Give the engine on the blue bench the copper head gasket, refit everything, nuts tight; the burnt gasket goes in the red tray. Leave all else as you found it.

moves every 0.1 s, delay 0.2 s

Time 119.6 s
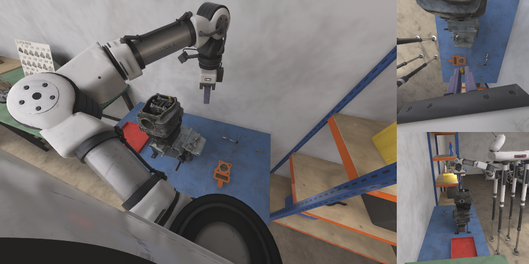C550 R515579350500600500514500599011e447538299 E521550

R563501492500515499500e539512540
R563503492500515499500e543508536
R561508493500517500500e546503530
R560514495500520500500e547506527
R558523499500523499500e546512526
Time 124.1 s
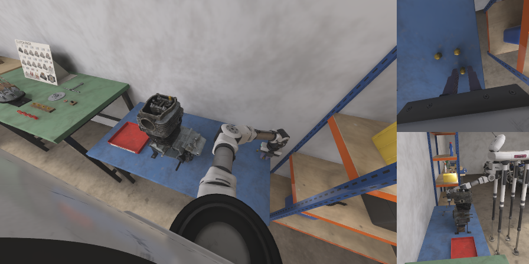C550 R608696358500600500594500466022e530605329 E521550

R499445499500511500500e488469510
R498439499500515500500e487467509
R495438498499517501500e486466507
R490438496499519501500e484466507
R485440494499521501500e477467505
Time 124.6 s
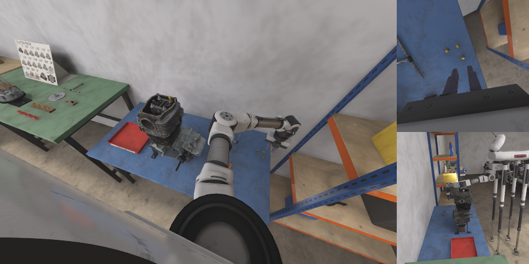C550 R607668358500600500584500446022e523589334 E521550

R479441493500523501500
R476441492500525500500e472468502
R474444490499525500500e472470500
R474444491499525501500e474472498
R475444491499525501500e475472496
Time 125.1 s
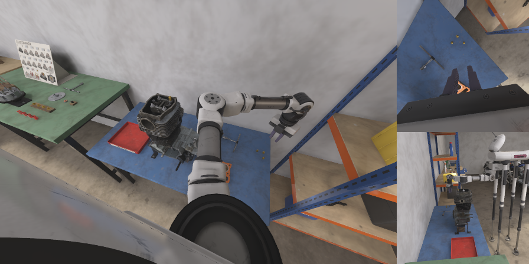C550 R596635353501600500554500416022e509572336 E521550

R475443491499525501500
R474443490500525501500
R472445491500525500500e476476492
R467447494499525500500
R461450497499524501500
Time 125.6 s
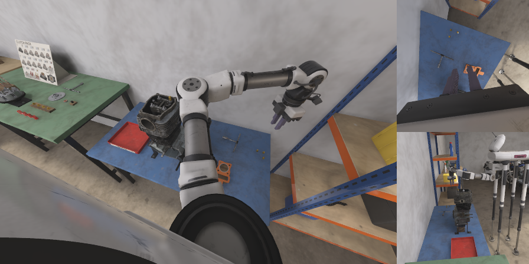C550 R582605348500600501510501401022e495558333 E521550

R455457500499523501500e467486488
R450465504499522501500e460480482
R445473508499519501500e456484479
R441481511500516500500e455493478
R439490514500514500500e455494474
